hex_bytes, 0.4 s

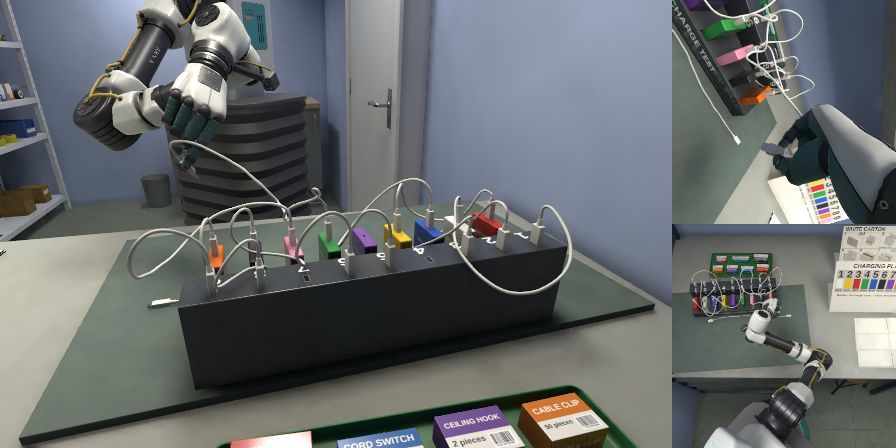R -227 132 579, -49 85 -20, 41 2 -91, 1, tips 15 38 123, 16 62 124, 7 45 62, -10 43 56, -22 42 51. Base. Camera 347, -1 39 92, 100 2 0

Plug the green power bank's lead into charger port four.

8108027FB800800800FFF800800800800800800800800800800800800800800800800800800
